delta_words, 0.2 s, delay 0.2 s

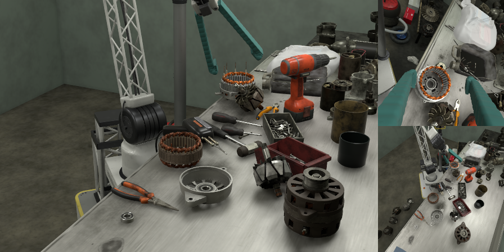R 169 561 1848, 41 82 39, 91 -38 -17, 143. Camera 715, 0 41 91, 100 0 0

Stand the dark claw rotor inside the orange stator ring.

R left 19 up 20 near 21 tipnear 27 ccw 29 tipright 13 close 49
